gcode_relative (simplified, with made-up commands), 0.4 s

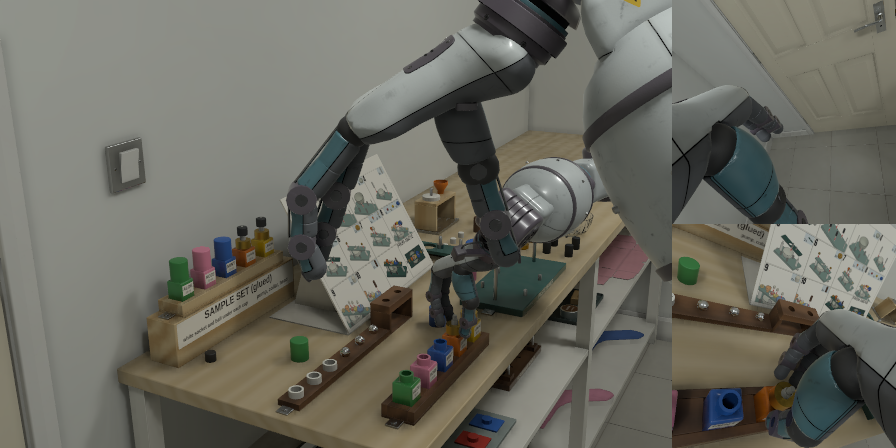R 573 -399 84, 0 0 -100, 49 -87 0, 39, tips 21 28 153, 33 88 154, 9 88 154. L 699 398 518, 0 0 -100, -100 0 0, 119, tips 21 14 152, 30 -130 154, 6 -130 154. Base. Camera 731 994 733, 4 -95 -31, -100 -3 -3

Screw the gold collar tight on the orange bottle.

T1 G91 G1 X0.8 Y-0.7 Z-0.3 A0.1 B-0.1 C29.9 S37.2
T1 M100 (thumb) 0.5 1.1 0.1
T1 M100 (index) -0.2 -1.0 0.6
